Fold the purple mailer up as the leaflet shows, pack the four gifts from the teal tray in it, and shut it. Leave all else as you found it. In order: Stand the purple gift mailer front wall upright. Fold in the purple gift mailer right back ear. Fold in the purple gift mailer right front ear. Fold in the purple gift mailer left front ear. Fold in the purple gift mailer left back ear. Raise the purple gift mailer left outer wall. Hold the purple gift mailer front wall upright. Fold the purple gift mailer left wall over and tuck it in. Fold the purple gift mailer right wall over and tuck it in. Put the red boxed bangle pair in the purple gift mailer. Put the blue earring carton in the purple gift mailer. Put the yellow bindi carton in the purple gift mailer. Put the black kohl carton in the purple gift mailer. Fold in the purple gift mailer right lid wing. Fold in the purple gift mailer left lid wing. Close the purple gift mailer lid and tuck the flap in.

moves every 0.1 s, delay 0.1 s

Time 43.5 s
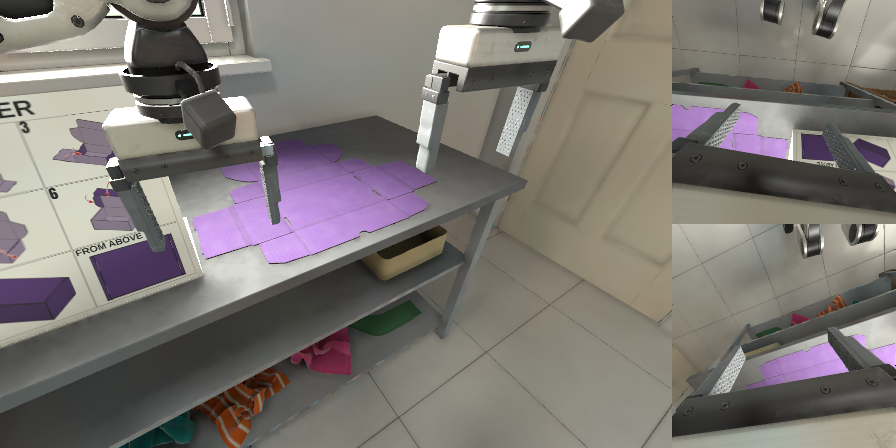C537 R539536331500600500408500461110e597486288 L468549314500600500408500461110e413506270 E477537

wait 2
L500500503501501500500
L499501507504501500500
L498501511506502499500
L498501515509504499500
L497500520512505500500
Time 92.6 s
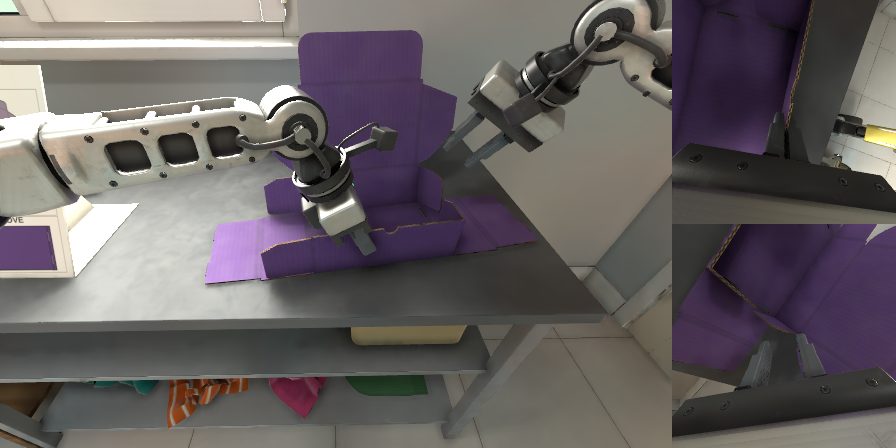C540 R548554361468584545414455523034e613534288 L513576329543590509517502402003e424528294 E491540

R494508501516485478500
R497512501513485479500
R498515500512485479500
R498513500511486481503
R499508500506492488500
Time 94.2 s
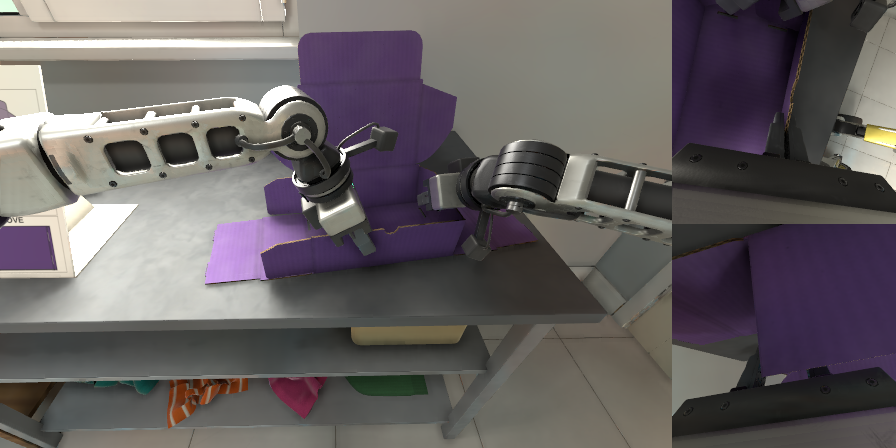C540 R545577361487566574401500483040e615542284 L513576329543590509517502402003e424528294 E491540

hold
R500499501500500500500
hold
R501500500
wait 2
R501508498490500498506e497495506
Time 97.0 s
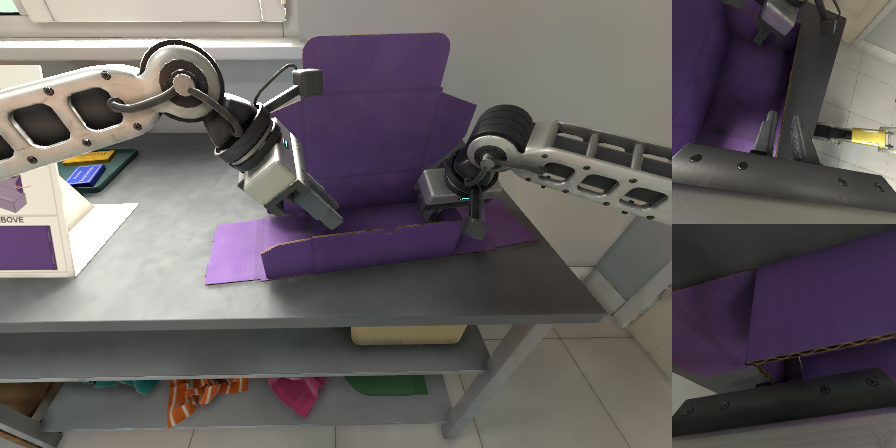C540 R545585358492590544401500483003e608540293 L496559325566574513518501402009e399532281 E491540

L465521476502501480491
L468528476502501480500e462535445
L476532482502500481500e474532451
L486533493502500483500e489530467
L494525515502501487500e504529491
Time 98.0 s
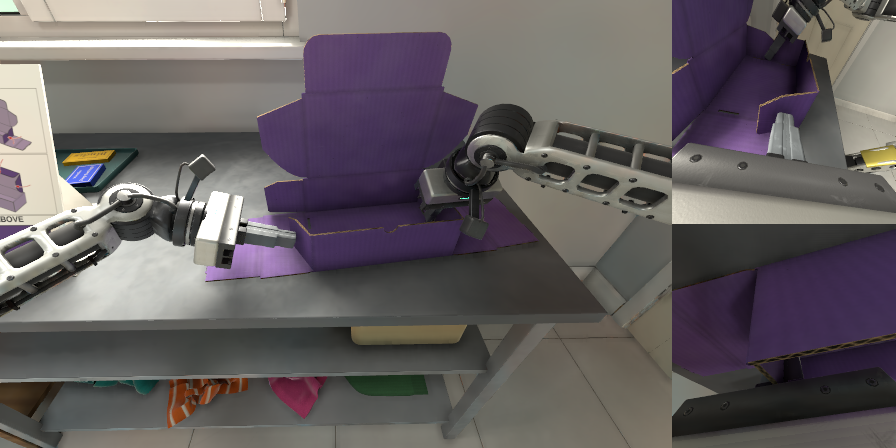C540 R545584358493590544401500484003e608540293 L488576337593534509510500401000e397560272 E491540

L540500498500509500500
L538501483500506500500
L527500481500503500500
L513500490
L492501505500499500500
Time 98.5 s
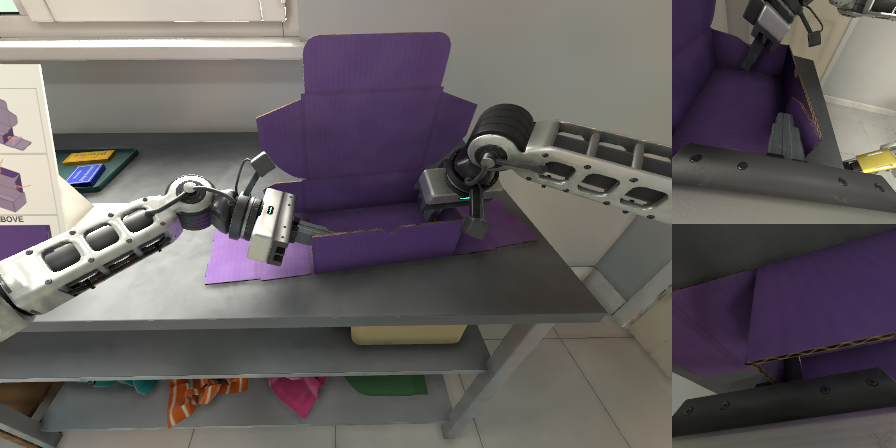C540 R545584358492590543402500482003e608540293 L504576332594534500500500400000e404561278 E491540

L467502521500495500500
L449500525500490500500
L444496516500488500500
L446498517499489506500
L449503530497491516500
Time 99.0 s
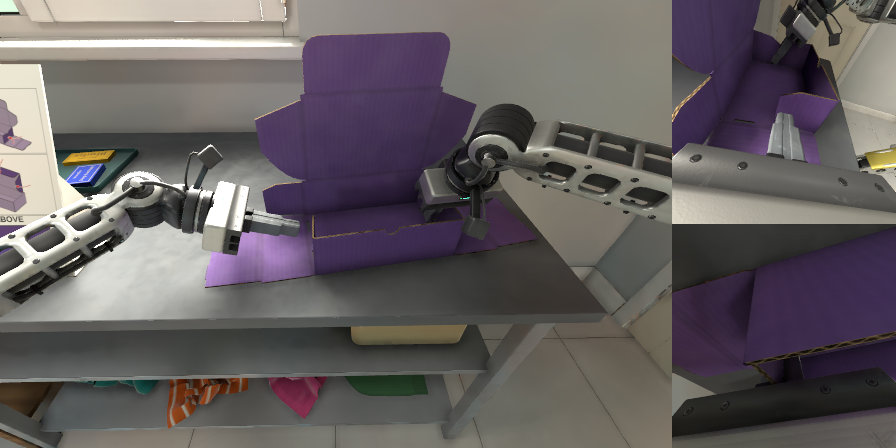C540 R545584358492590543402500483003e608540293 L479576342591537515517500401000e394558270 E491540

L457504543496492519500
L466503550496493516500e517471527
L486502549499494505500e526487527
L513500545504494488500
L526502521505496481500
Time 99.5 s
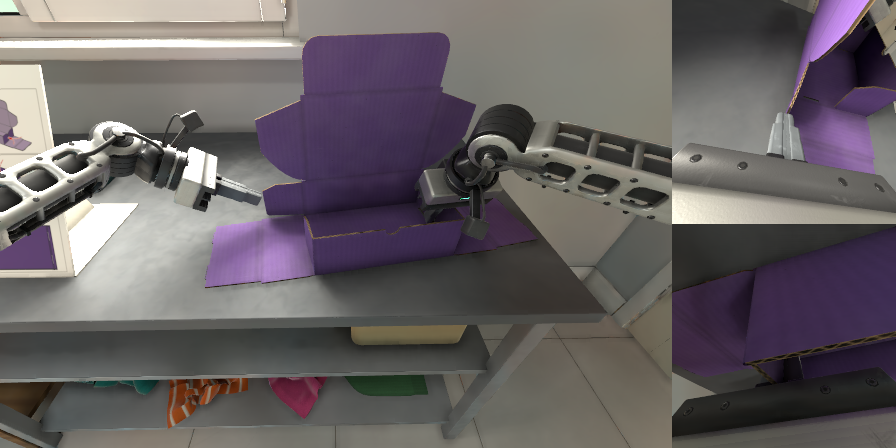C540 R545585358493590544401500484003e608540293 L467576366583549526529500404000e404550282 E491540

L527501483504500486500
L527500457503501492500
L535500459502498495500
L542501473501495498500
L546501491500492499500
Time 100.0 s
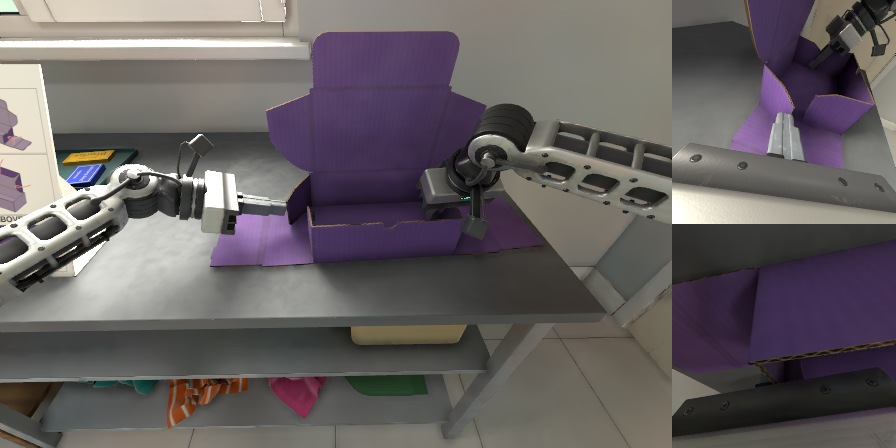C540 R546585359494590544401501485004e608540293 L483577352588535531534500406000e397558273 E491540

L543500508500490499500
L534500523500490499500
L524500531500491500500
L513500522
L501500504
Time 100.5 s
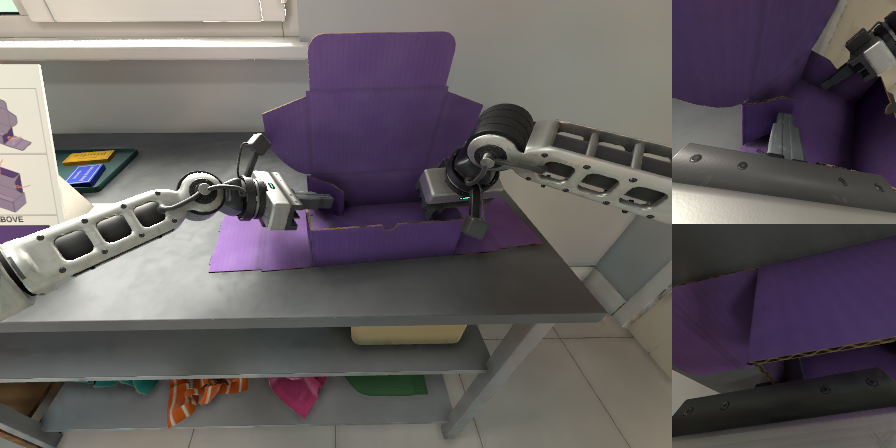C540 R545585358494590544401500485003e608540293 L499576362582535545548500412000e407555282 E491540

L484501479500505500500
R498507499 L468502460500510500500
L462500462499512502500
L463497472498511505500
L464496477498510507500
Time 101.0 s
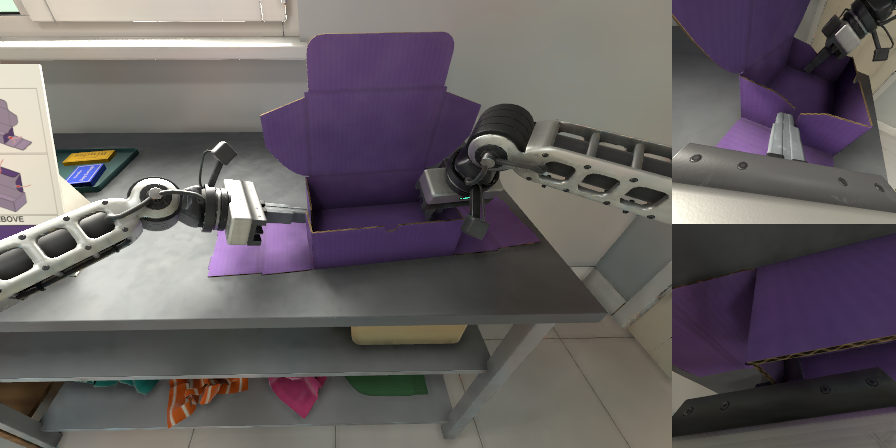C540 R545585358493590544401500484003e608540293 L484576347587538532534500406000e394556271 E491540

L461496478498510506500e479487481
L450495476499507502500
L439494475501504497500
L435494474502504495500
L440493475502504495500
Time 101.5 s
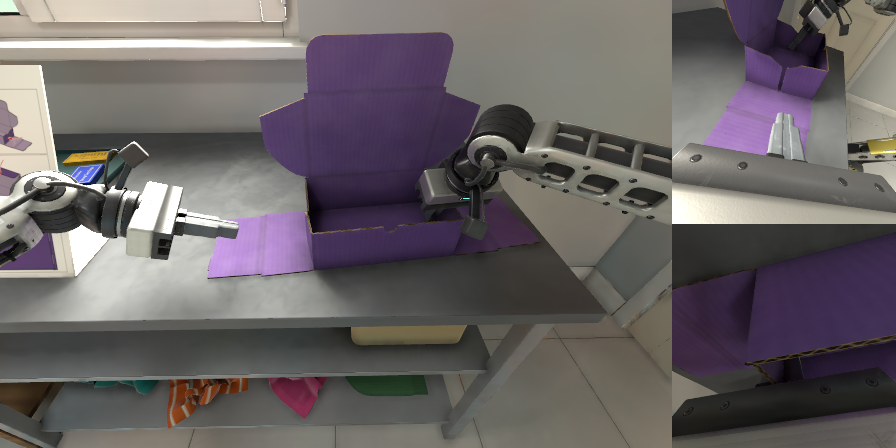C540 R545585358493590544401500484003e608540293 L455573334589539522524501403000e381553254 E491540

L462495484501502496500
hold
hold
hold
hold
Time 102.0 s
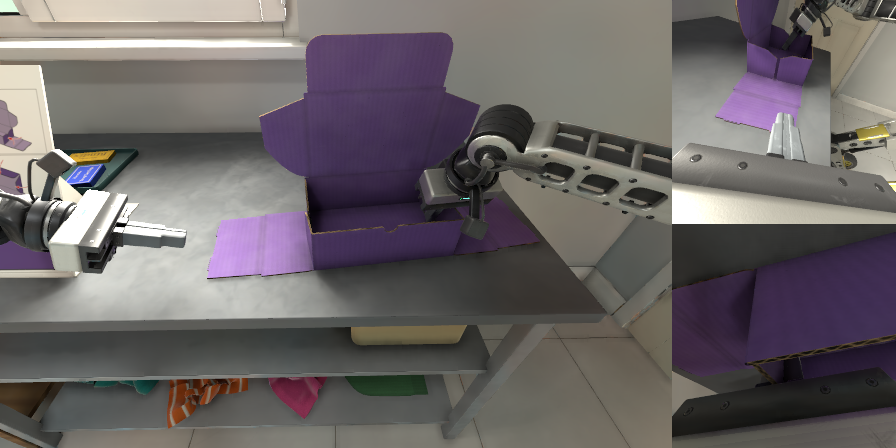C540 R545585358493590544401500484003e608540293 L445572329591536521522501402000e378552248 E491540

hold
L500501501
hold
L500501501
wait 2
R499507499498499507500
R499507499497499514500 L501501501
R499507499497499518500 L505503505501503498500
R499506499497499517500 L512506509501505496500
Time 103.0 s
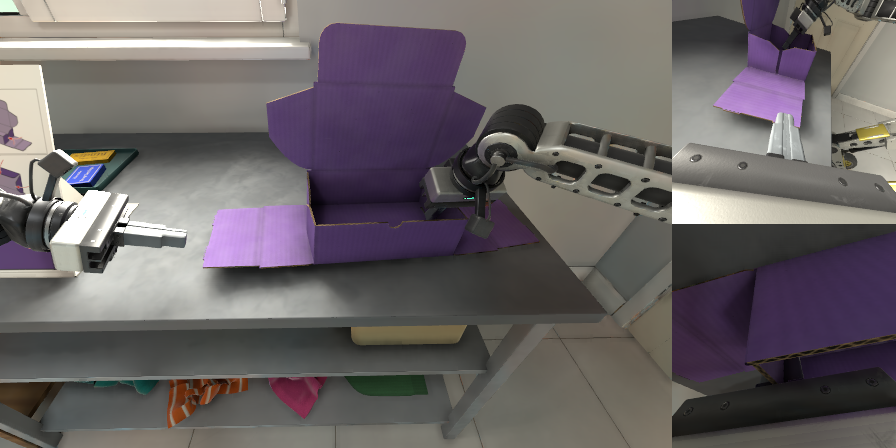C540 R545585358481589542402487484003e612541289 L446572330591536521521502402000e379553250 E491540

R499506499498500510500 L531509509500503495500
L550510509500501495500
L559510509501500495500e518515522
L557509508503500496500e518513520
R498507499501499494500 L539504506510499502500
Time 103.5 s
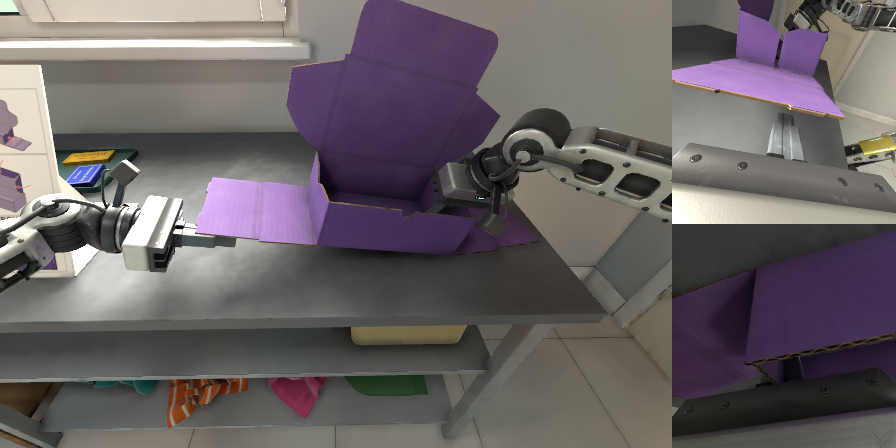C540 R545584358471587540404475484003e613541286 L468577335595526517517501402000e388561261 E491540

R498508499502499487500 L521498504519498509510
R498508499502499484500 L512492505530500514509
R499508499502500485500 L511489508537503517534
R500508499501501489500 L512484513540506519500
L513480517540507521540
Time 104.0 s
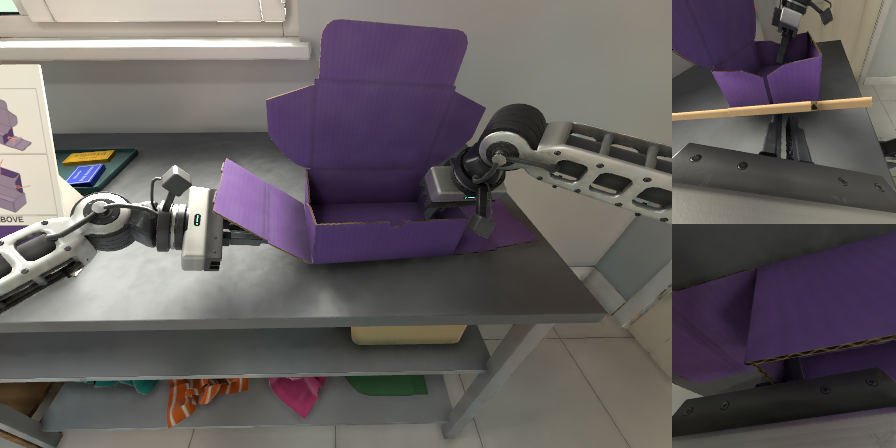C540 R545585358489590543402495483004e609541292 L479574338589535530509552415033e389558264 E491540

L514482515533507520516
L513485511524507518519
L512487509520506517500
R500508499 L513489507519507517500
L515494504515508521500e511477519
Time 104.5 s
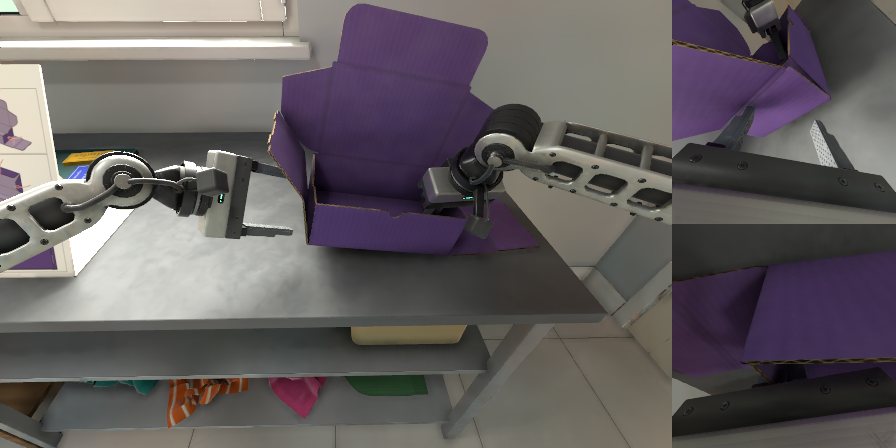C540 R545584358489589543402496483009e609541292 L485566345578546542474585454075e392549272 E491540

L516499501512509526503
L516502499511509528500
L518507498509509529500
L520514499505509530500
R490508498499500496500 L520522500501508531495
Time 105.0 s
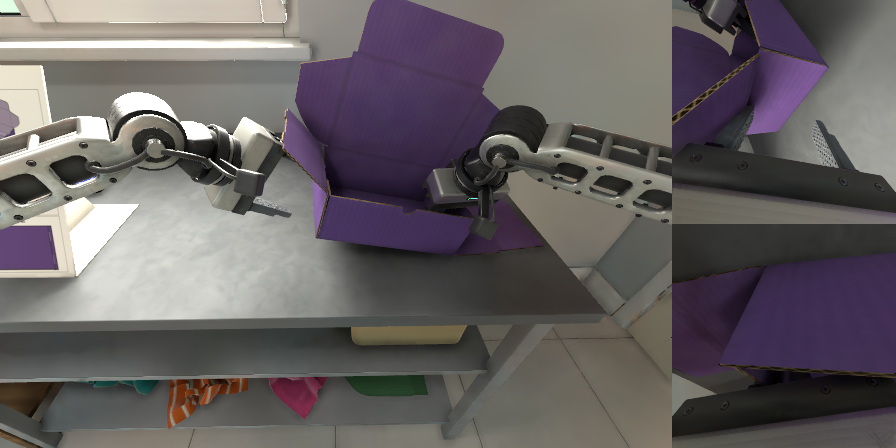C540 R548585359490589544401497483015e611541291 L488562348558566548434573479077e400536282 E491540

L520526501500506532500
L520519501500506530500
L514517503499505531500
L511521504497504531500
L510522505496503526500
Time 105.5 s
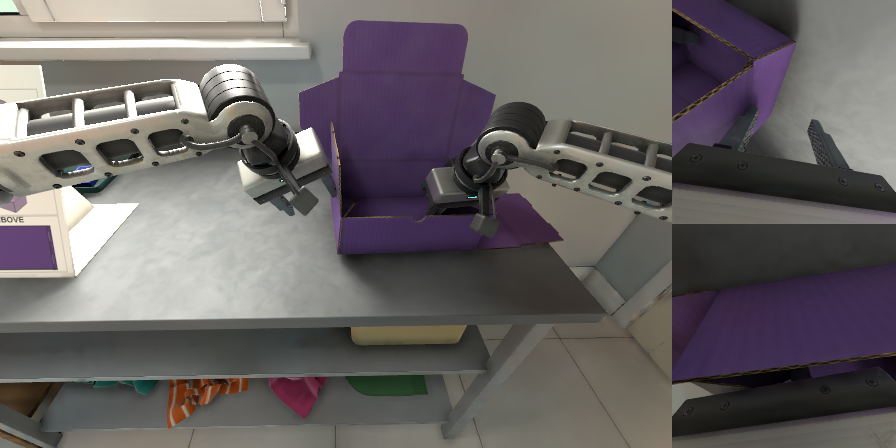C540 R547585358490590542402498481011e609540292 L491571351516587547405526485069e421524293 E491540

L501525506495500521487
L497515505497500512500
hold
L497503500
hold
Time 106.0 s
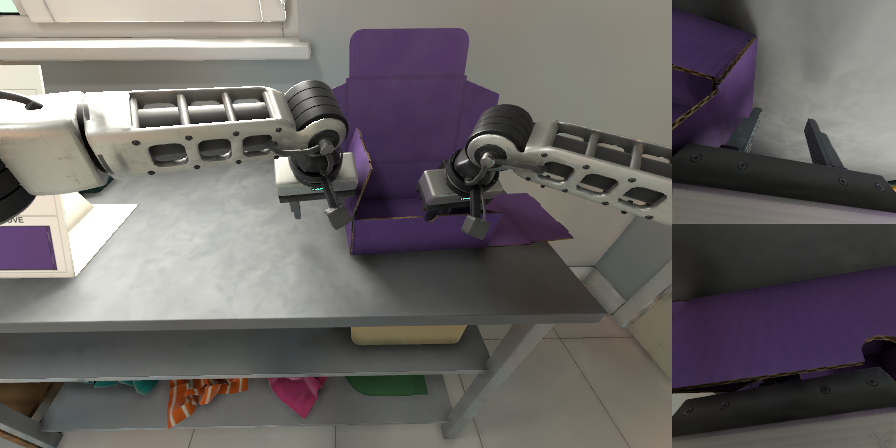C540 R545585358493590543401500483000e608541293 L492578353496590543401502487058e431524296 E491540

R500501500500500500500 L501500501500500500500
L501500501
hold
hold
R499502500
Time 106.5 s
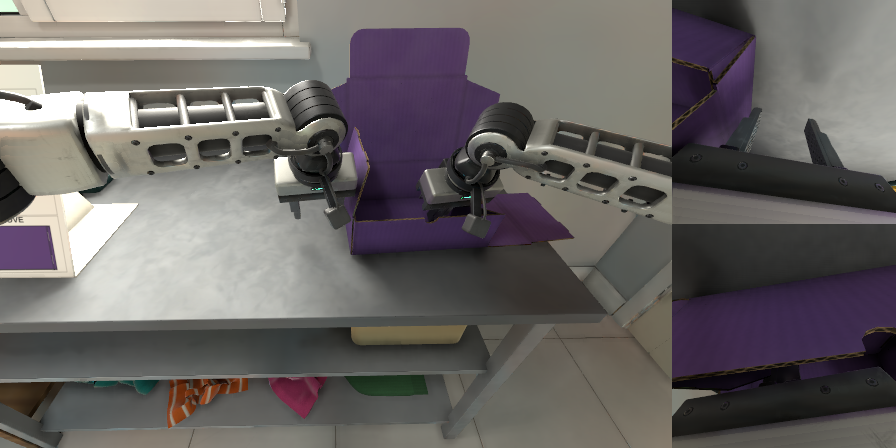C540 R546585358494590542401501483000e608540293 L492578353496590543401502487058e431524296 E491540

R499497500 L497499499500500498504
R499478500 L486496497499499487500
R501457501502501501510 L477492495498499476508
R506448504508505502507 L482489495498499472500
R515453508513508502512 L493488496498499472512
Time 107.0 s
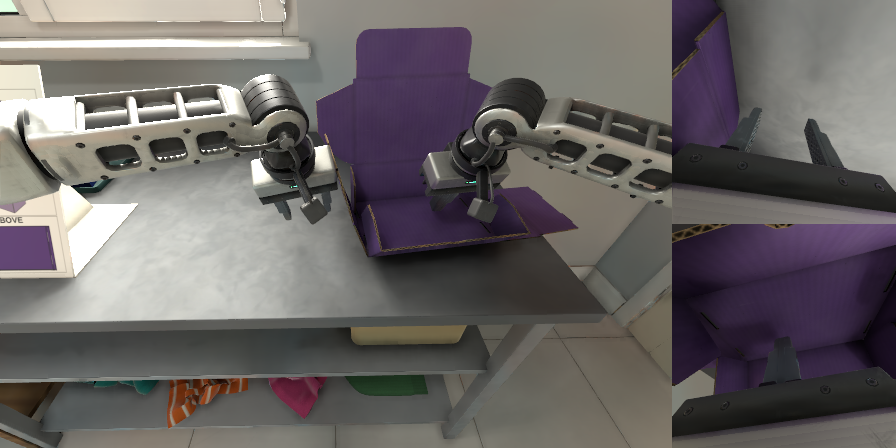C540 R546572359493589545401500485010e609536293 L486575351517589541404525486058e413528290 E491540

R525472512512506502500 L498488497497499472500
R530490513510502501528 L497488497497499472504
R533499514508500501500 L497487497498499472500
R530499512507500501500 L497486496498499472504
R518499507505500500500 L496486496498499472500
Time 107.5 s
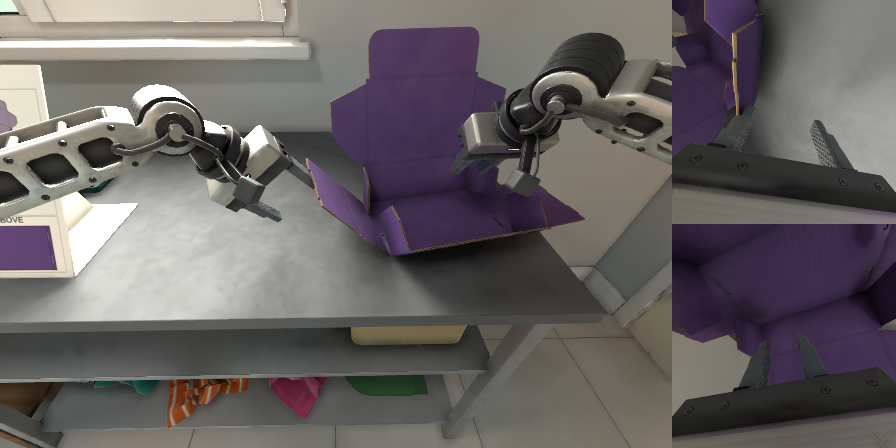C540 R561562365494578562400499491036e617535283 L484568349560570539431570482078e397541279 E491540

R505500502 L496487497498499475500
L497492499499500485500
hold
L501500500500500500500
hold
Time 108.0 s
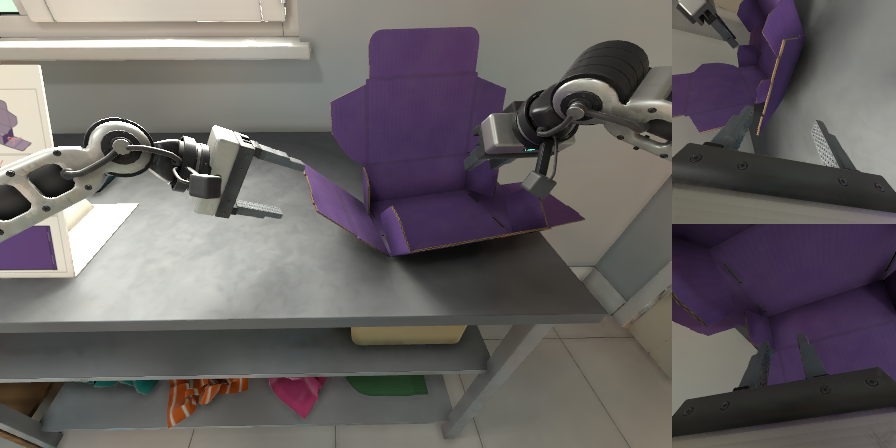C540 R564561366494576564400500491036e617535282 L483563348578550538454587480078e393547274 E491540

L500501500
L502499497499498500495
L510493486494492500500
L519488474491487501489
L526491468490484501500e503486506
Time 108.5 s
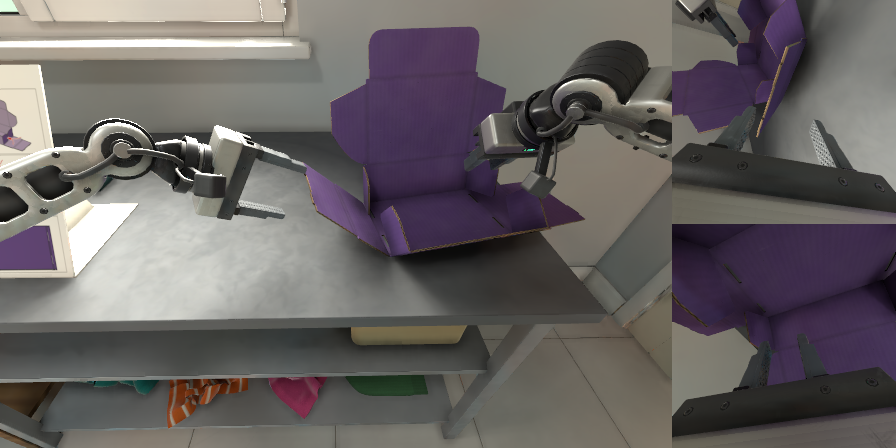C540 R563561366494576564400500491036e617535282 L486561344574553541456585471067e392543274 E491540

L529498467489482500500e512504511
L534501467488480499494e524514519
L540503467488478498500e538511528
L546504471489476497494e552507534
L551506478490475497500
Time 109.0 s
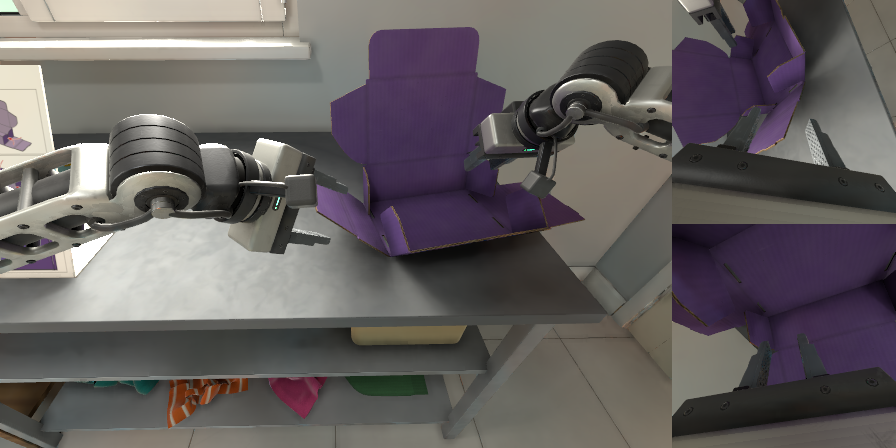C540 R563561366494576564400500491036e617535282 L505561326557562553472576441055e408546286 E491540

L554508486491474497493
L556511494492474496500
L552513500494476496496
L544514504495479496500
L529512505497485497500e542498499
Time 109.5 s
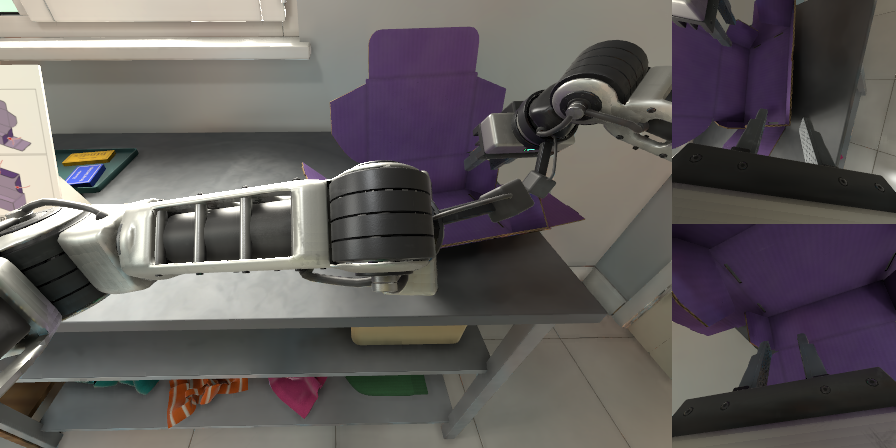C540 R563561366494576564400500491036e617535282 L533566321534568565509567426044e449548296 E491540

L513506503e516495500
L502501502
hold
hold
L504511511499500500500
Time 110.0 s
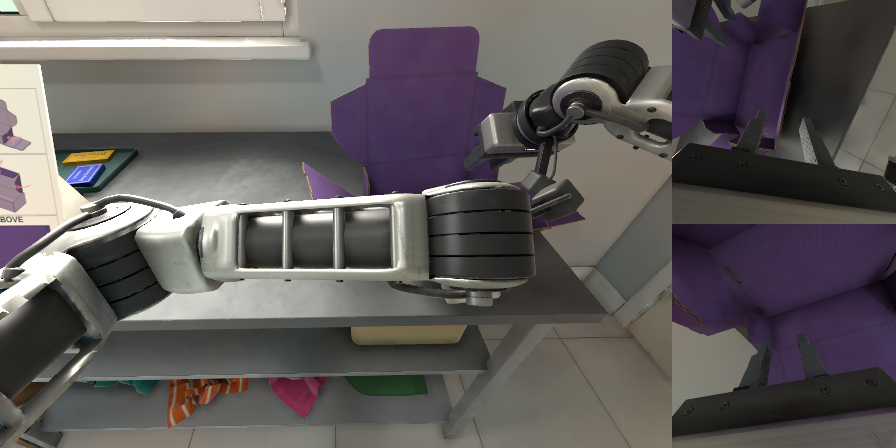C540 R563561366494576564400500491036e617535282 L539568323529568567517565426044e453546296 E491540

L508521521499500499500
L510525524499501499500
L509522522
L505514514499500500500
L502505504499500500460
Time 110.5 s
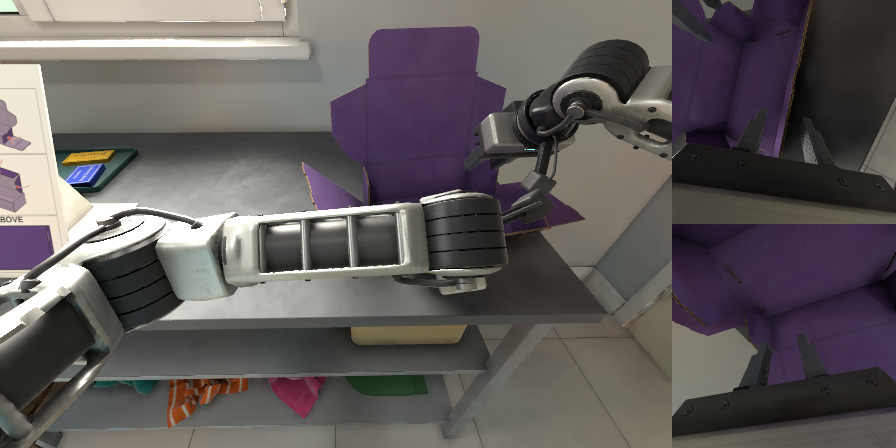C540 R563561366494576564400500491036e617535282 L543579333530569566517564425044e455550295 E491540

L501500499500500500460
L500499499500500500460
L500500500500500500485
hold
hold
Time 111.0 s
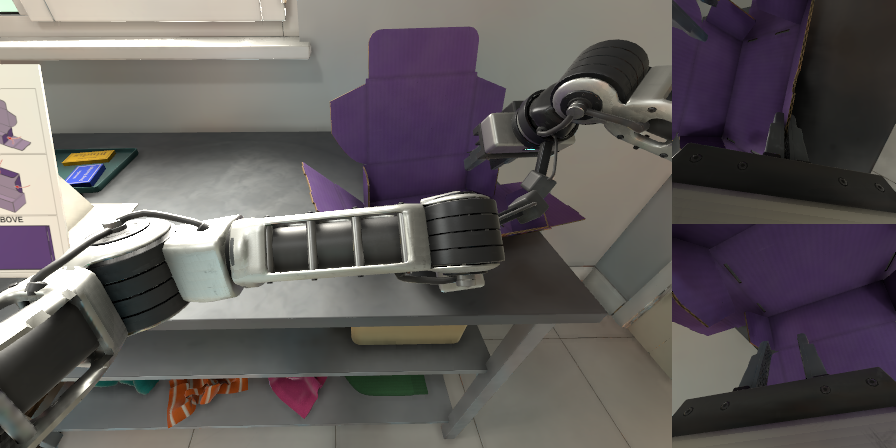C540 R563561366494576564400500491036e617535282 L543579333529570566517563425003e455550295 E491540

R500499500 L498500500499500499500
R497494500500499500500 L490498500491501498500
R493489500500498500500 L481496500482501496500
R489490499500497500500 L471496500476502495500
R487494498500495500500 L464496498474502495500
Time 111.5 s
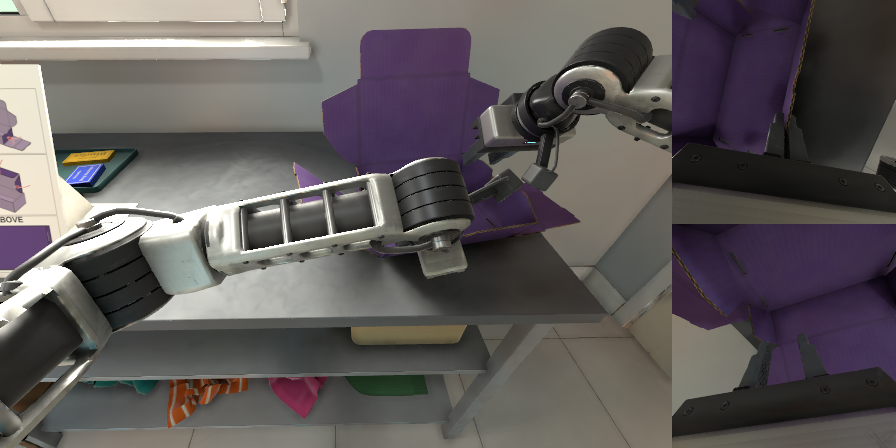C540 R561558366492576564401500489036e616534283 L535578333535581547518544412003e447550295 E491540

R485497497500495500500 L461497498475502495500
R484500496500497500500 L462498497476502496500
R479504493 L464500497479502496500
R474507490499501500500 L467501496483502497500
R477508491 L474502495490502499500
